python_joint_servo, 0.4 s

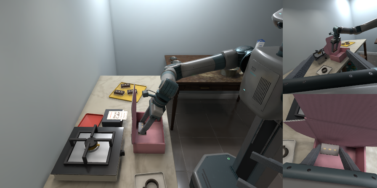R joints 77 5 -72 87 -132 101 77, 710 54 122, 45 -4 -89, -9 -100 0, 71. L joints -6 38 55 126 -64 79 -40, 424 419 280, 66 -75 -7, -75 -65 -13, 128. Torso joints 706. Base. Camera 754 684 740, -5 -83 -55, -100 7 -1
right.servo_j([1.337, 0.094, -1.252, 1.522, -2.299, 1.760, 1.340])
right.gripper.move(0.071)
left.servo_j([-0.113, 0.662, 0.963, 2.191, -1.110, 1.384, -0.707])
left.gripper.move(0.128)
torso.move(0.706)
base.move(0.000, 0.000, 0.000)

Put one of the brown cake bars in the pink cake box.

right.servo_j([1.288, 0.100, -1.286, 1.510, -2.341, 1.710, 1.344])
left.servo_j([-0.112, 0.662, 0.963, 2.189, -1.111, 1.384, -0.707])
